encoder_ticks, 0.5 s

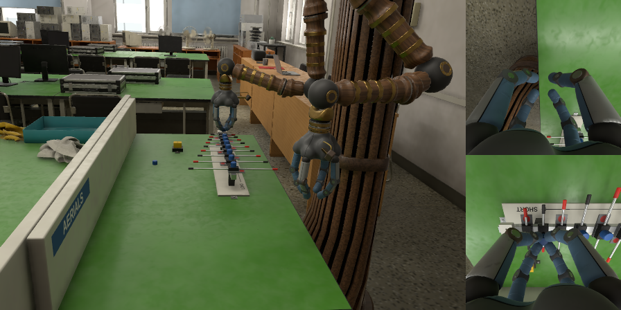R joints -2 -14 11 120 3 -106 -61, 414 -308 140, 0 0 -100, 61 79 0, 13, tips 0 -16 177, 16 0 177, 1 16 177, -16 0 177. L joints -3 -51 39 133 30 -89 -152, 120 474 164, 0 0 -100, 61 79 0, 36, tips 0 28 179, 28 0 179, 0 -28 179, -28 0 179. Torso joints 636. Base. Camera 339 1572 624, 1 -95 -31, -100 -3 4
2030,1886,2168,3411,2079,845,1359,13,0,-16,177,16,0,177,1,16,177,-16,0,177,2012,1462,2494,3561,2387,1037,320,36,0,28,179,28,0,179,0,-28,179,-28,0,179,636,0,0,2048

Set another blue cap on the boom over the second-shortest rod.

2029,1886,2167,3406,2079,850,1361,0,1,12,158,-22,2,147,-3,-24,146,23,-3,147,2012,1462,2494,3561,2387,1037,320,36,0,27,178,27,0,178,0,-27,178,-28,0,179,636,0,0,2048
